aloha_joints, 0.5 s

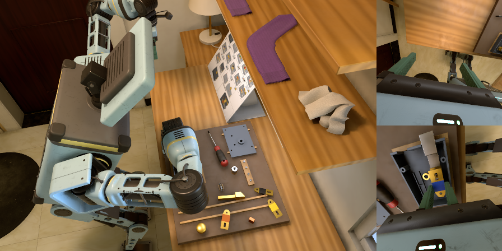R joints 135 24 -106 127 -85 75 8, 356 -64 74, 0 -1 -100, -100 -5 0, 27. L joints 29 111 39 122 129 -107 46, 317 364 324, 0 0 -100, 0 -100 0, 110. Torso joints 360. Base. Camera 383 -764 1152, 2 63 -78, 99 -13 -7
[0.501, 1.932, 0.684, 2.137, 2.252, -1.863, 0.805, 1.00, 2.354, 0.415, -1.843, 2.217, -1.487, 1.305, 0.136, 0.25, 0.360, 0.000, 0.000, 0.000]

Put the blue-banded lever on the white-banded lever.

[0.501, 1.932, 0.684, 2.137, 2.252, -1.864, 0.805, 1.00, 2.337, 0.403, -1.887, 2.214, -1.531, 1.271, 0.148, 0.20, 0.360, 0.000, 0.000, 0.000]
